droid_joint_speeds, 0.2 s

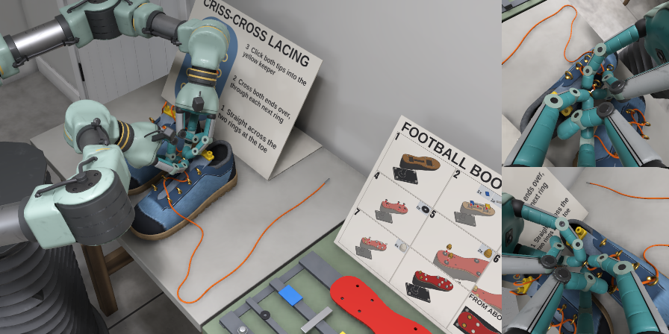R joints 106 12 -102 120 -156 89 51, 516 72 115, 68 27 -68, -47 -55 -69, 18, tips 0 24 115, 11 6 147, -12 7 146. L joints 98 30 -93 74 -80 100 -145, 532 84 115, -27 -52 -81, -85 -28 46, 10, tips 0 -28 100, 6 2 143, -5 2 144. Torso joints 204. Base. Camera 543 -878 1000, 9 71 -70, 99 -13 0

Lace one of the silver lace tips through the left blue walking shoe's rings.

[0.03, 0.02, 0.01, 0.07, 0.01, 0.04, 0.02, 0.87, 0.000, 0.000, 0.000, 0.000, 0.000, 0.000, 0.000, 0.000, 0.000, 0.00, 0.02, 0.01, 0.04, -0.01, -0.05, 0.03, 0.87, 0.000, 0.000, 0.000, 0.000, 0.000, 0.000, 0.000, 0.000, 0.000, 0.000, 0.000, 0.000, 0.00]
